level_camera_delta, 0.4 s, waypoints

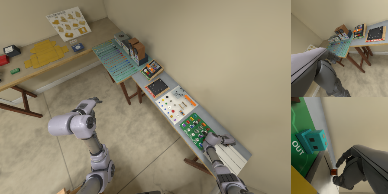R 683 893 -1, 54 65 -53, 81 -23 54, 12, tips 15 27 124, 22 66 126, 5 43 70, -11 41 63, -27 38 56. L -290 556 178, -7 100 6, -5 6 -100, 96, tips 15 12 123, 26 -105 124, 5 -106 125, -16 -106 122, -40 -102 103. Base. Head -6 64. Camera 930, 0 90 43, 100 0 0

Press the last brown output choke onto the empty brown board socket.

R501475499500500500501t500500500i500500500m500500504r500499503l500500503 L500500500t500500500l500500500 B500500500
